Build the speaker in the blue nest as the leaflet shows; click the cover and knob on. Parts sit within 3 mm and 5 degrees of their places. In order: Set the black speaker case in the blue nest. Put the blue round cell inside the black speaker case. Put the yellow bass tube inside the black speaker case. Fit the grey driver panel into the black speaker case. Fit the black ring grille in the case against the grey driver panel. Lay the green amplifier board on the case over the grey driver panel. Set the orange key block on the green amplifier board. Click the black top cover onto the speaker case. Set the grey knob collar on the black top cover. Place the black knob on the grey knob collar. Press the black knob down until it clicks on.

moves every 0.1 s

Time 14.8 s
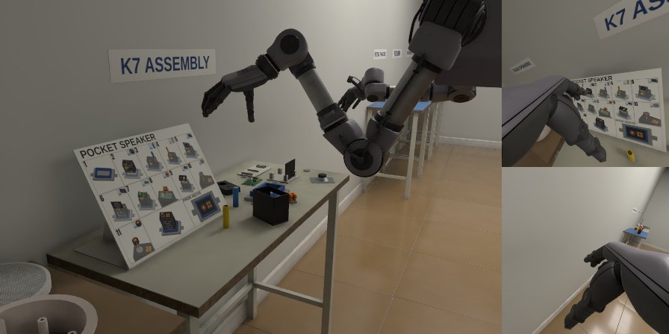C516 R600568714456587523510480597096t515488623i526605624m505606625r484606622l460602603e691537639 L486543514476595518596521518096t515512623i526395624m505394625r484394622l460398603e570565498

hold
B500500497
B501500488
B502501476
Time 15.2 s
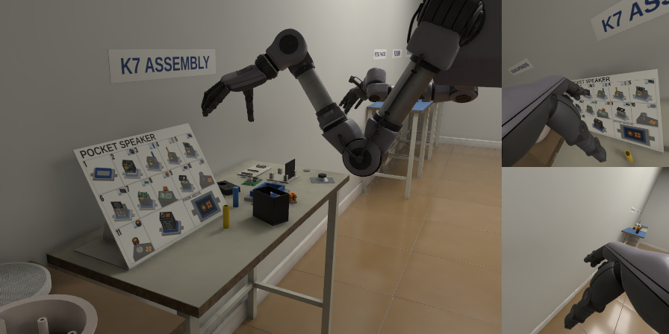C516 R604568715457587523513480597096t515488623i526605624m505606625r484606622l460602603e692537638 L486543518477595518597521515096t515512623i526395624m505394625r484394622l460398603e570565499

B503501465
B503501454
B504501444
B504502435
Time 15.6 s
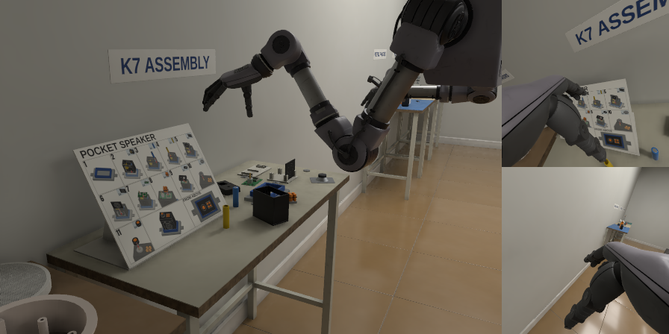C516 R630568719460587529526480594096t515488623i526605624m505606625r484606622l460602603e705537631 L485543540479596521598521502096t515512623i526395624m505394625r484394622l460398603e566565509

B505502430
B506502423
B506502420
B505502420
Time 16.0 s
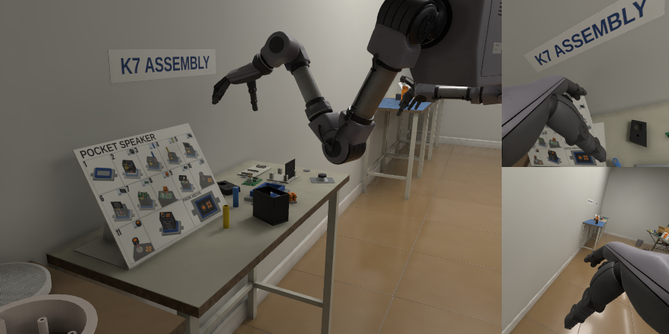C516 R671568716468587537546480586096t515488623i526605624m505606625r484606622l460602603e724537614 L490543574485596525596521480096t515512623i526395624m505394625r484394622l460398603e562565525

B506502419
B506502421
B505501426
B505501431
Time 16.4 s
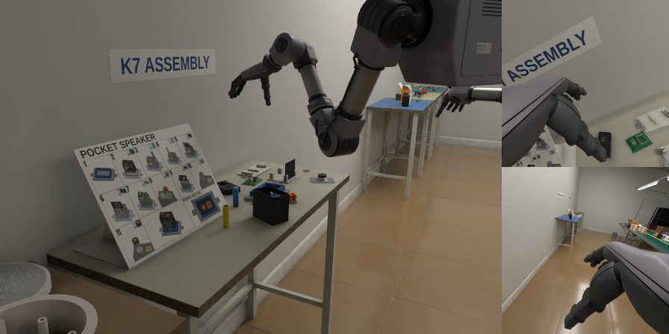C516 R711568704477587544565480574096t515488623i526605624m505606625r484606622l460602603e740537592 L503543606491596528589521459096t515512623i526395624m505394625r484394622l460398603e562565543

B504501440
B504502449
B503501460
B502501470
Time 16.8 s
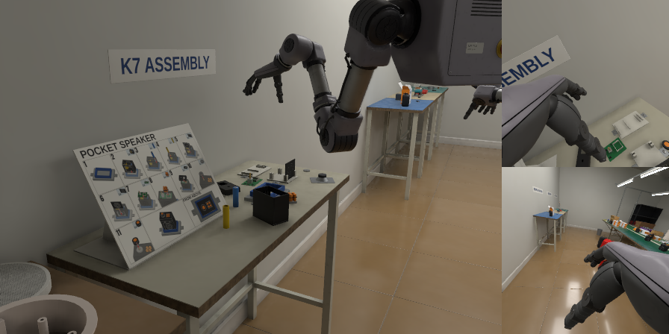C516 R734568692483587547574480564096t515488623i526605624m505606625r484606622l460602603e748537576 L514543625495596529582521447096t515512623i526395624m505394625r484394622l460398603e564565555

B501500482
hold
hold
hold
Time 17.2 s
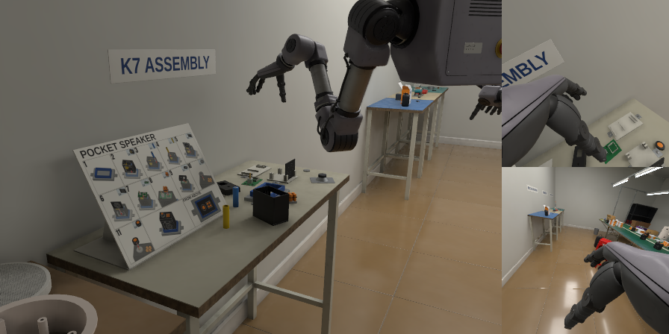C516 R738568690484587547576480562096t515488623i526605624m505606625r484606622l460602603e749537573 L516543627495596529581521445096t515512623i526395624m505394625r484394622l460398603e565565557

hold
hold
R500499500 L500499500
R500494500e500494500 L500493500e500494500
R500485500e500485500 L500485500e500485500
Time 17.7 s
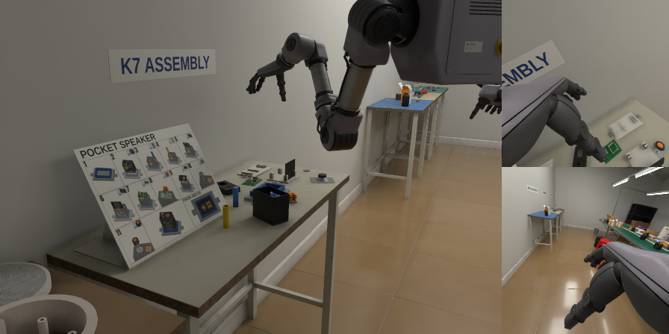C516 R738566690484587547576480562096t515488623i526605624m505606625r484606622l460602603e750536573 L516541627495595529581521445096t515512623i526395624m505394625r484394622l460398603e565565557

R500477500e501477500 L500477500e500478501
R500474500e503473501 L500474500e499476503
R500476500e503475501 L500476500e499477503
R500477500e501477500 L500477500e500478501
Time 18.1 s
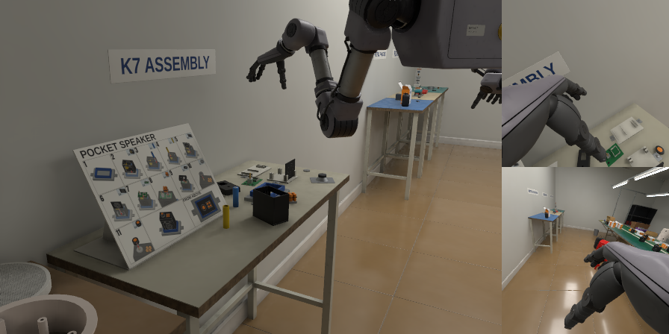C516 R738555690484587547576480562096t515488623i526605624m505606625r484606622l460602603e750525573 L516530627495595529581521445096t515512623i526395624m505394625r484394622l460398603e565555558

R500485500e496485499 L500484500e502481496
R500493500e495493499 Le502489495
hold
L500501500
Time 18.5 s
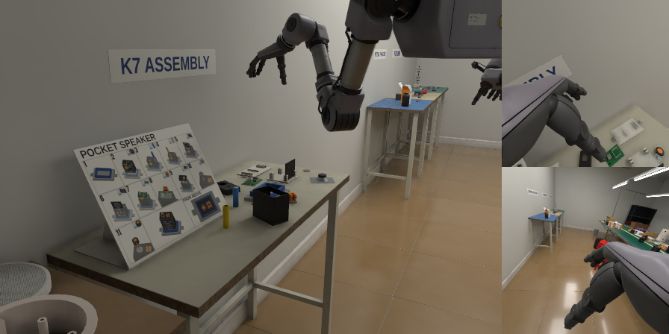C516 R738553690484587547576480562096t515488623i526605624m505606625r484606622l460602603e749522573 L516528627495596529581521445096t515512623i526395624m505394625r484394622l460398603e565550557

hold
hold
R500499500 L500499500
R500495500e501494500 L500495500e500495500
R500487500e500486500 L500487500e500486500
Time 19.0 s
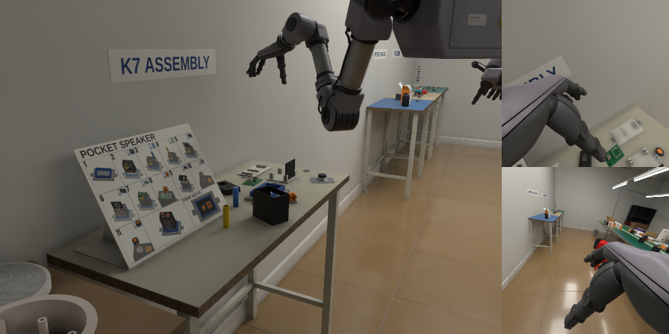C516 R738552690484587547576480562096t515488623i526605624m505606625r484606622l460602603e749521573 L516527627495596529581521445096t515512623i526395624m505394625r484394622l460398603e565549557

R500479500e501478500 L500479500e500479501
R500474500e503474500 L500474500e499476503
R500473500e504473501 L500473500e499476504
R500477500e502477500 L500477500e500478502
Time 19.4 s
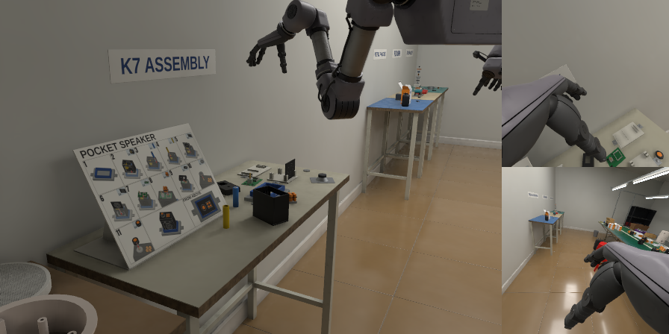C516 R738541690484587547576480562096t515488623i526605624m505606625r484606622l460602603e750511573 L516517627495596529581521445096t515512623i526395624m505394625r484394622l460398603e565540558

R500484500e497483499 L500483500e501481497
R500493500e495492498 L500493500e502488494
hold
hold
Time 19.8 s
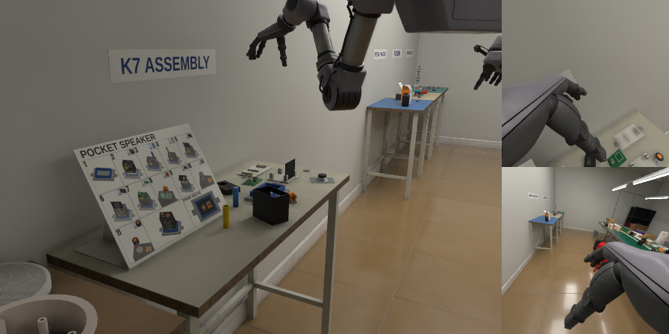C516 R738537690484587547576480562096t515488623i526605624m505606625r484606622l460602603e749507573 L516513627495596529581521445096t515512623i526395624m505394625r484394622l460398603e565535557

R500499500
hold
hold
Lr500502500
Lr502520501l502508504
